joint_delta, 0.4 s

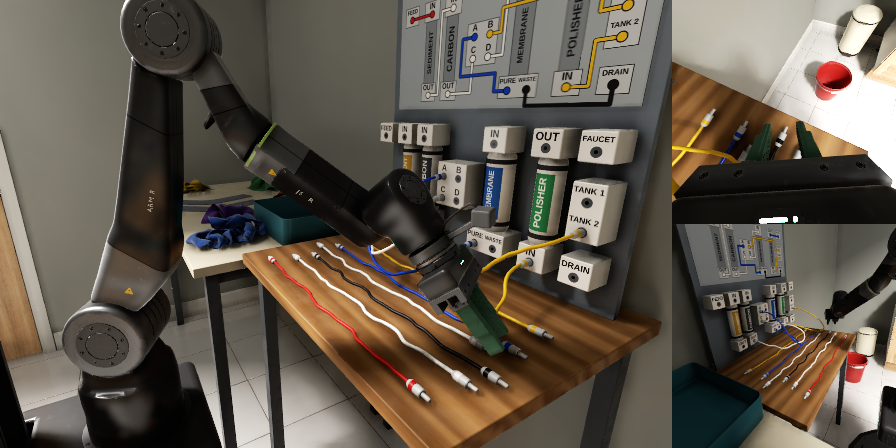R joints 26 25 102 -52 27 76, 500 -344 878, 33 -56 -76, -86 -51 0, 34. Torso joints 273. Base. Camera 94 -628 1171, 47 83 -29, 87 -50 -1

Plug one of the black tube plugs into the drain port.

R490510499492500520500 B500500500
